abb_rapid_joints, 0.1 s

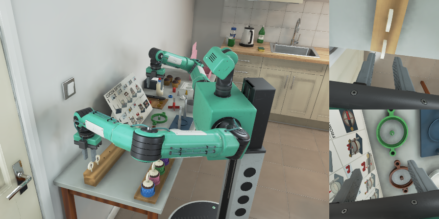R joints 93 98 -65 130 -72 112 -31, 328 -468 243, 1 0 -100, -92 40 -1, 77. L joints 107 24 -109 80 108 -82 -64, 669 113 147, 0 0 -100, -90 44 0, 30. Torso joints 591. Camera 483 1141 930, -12 -88 -47, -99 12 4
T_ROB_R: MoveAbsJ [93.4,97.7,-64.5,129.6,-71.6,111.6,-31.2], vmax, fine, tool0;
T_ROB_R: g_MoveTo 77.0;
T_ROB_L: MoveAbsJ [107.3,23.9,-108.8,80.4,107.8,-81.6,-63.6], vmax, fine, tool0;
T_ROB_L: g_MoveTo 30.2;
Set_torso [590.6];

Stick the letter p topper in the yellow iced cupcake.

T_ROB_R: MoveAbsJ [93.4,97.6,-64.5,129.6,-71.6,111.6,-31.1], vmax, fine, tool0;
T_ROB_L: MoveAbsJ [106.4,23.9,-109.0,80.4,107.1,-80.8,-63.5], vmax, fine, tool0;
